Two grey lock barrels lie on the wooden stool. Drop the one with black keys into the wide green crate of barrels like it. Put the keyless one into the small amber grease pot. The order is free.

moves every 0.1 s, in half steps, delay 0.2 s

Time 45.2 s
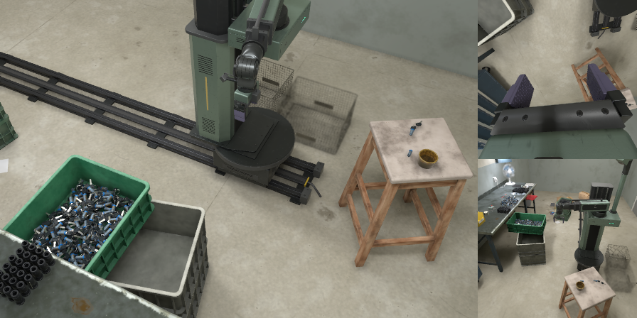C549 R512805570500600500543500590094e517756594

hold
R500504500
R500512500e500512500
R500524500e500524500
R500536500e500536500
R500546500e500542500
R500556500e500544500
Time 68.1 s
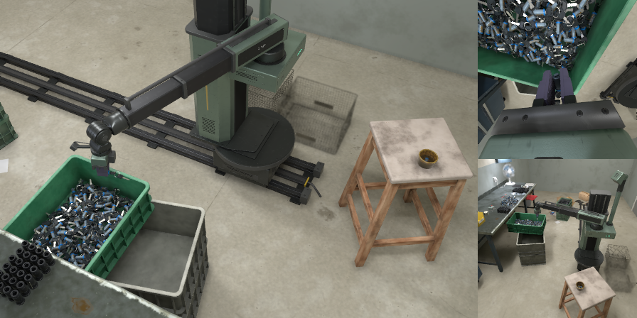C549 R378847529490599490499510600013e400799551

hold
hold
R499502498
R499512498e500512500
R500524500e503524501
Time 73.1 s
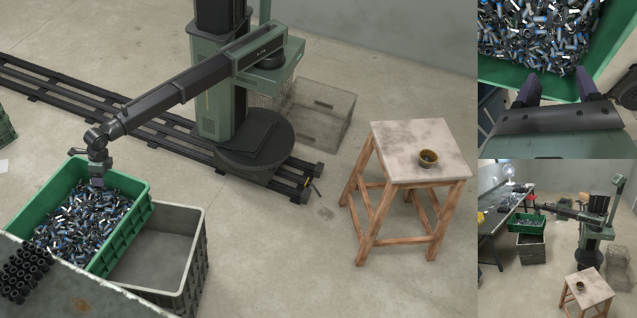C549 R377854528490599490500510599061e400806551

hold
hold
hold
hold
hold
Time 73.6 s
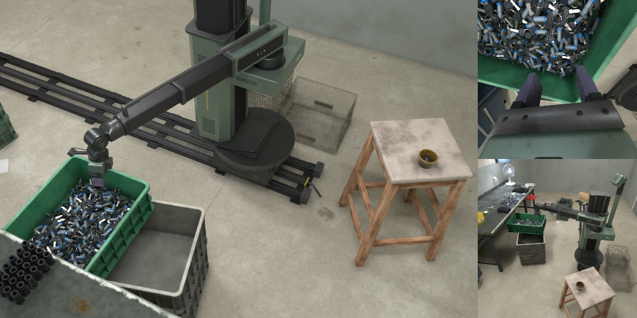C549 R377854528490599490500510599061e400806551

hold
hold
hold
hold
hold
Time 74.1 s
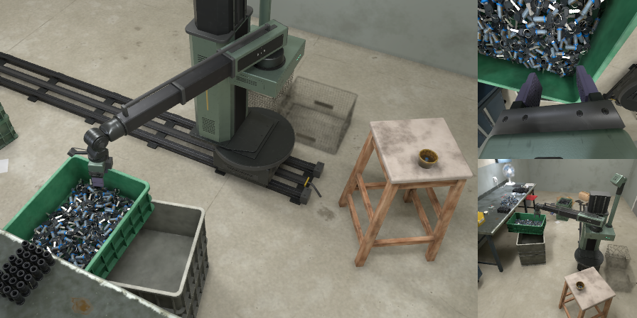C549 R377854528490599490500510599061e400806551

hold
hold
hold
hold
hold
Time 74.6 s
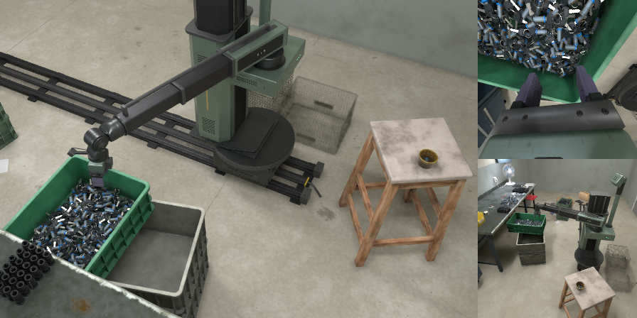C549 R377854528490599490500510599061e400806551

done
